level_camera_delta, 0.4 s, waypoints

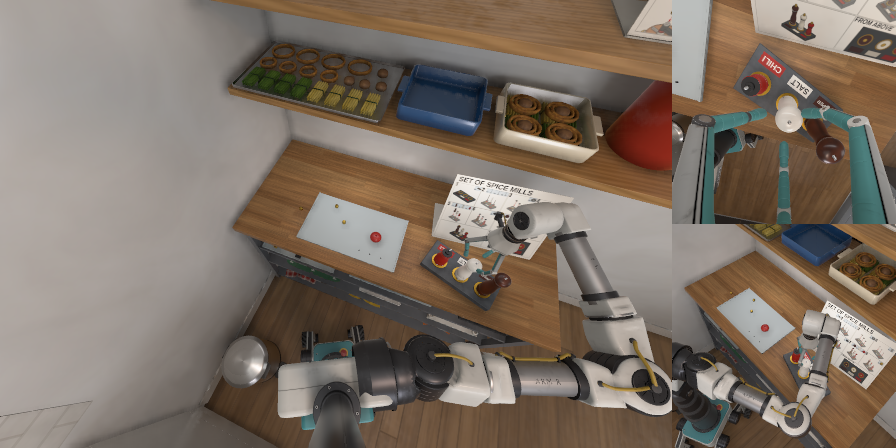R 494 818 307, 1 100 1, 83 0 -56, 61, tips 0 -37 199, 32 19 200, -32 18 199. Base. Camera 1011, -1 87 49, 100 1 0

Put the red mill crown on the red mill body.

R355525587500500500502t500499501i501500500m499500500 B500500500
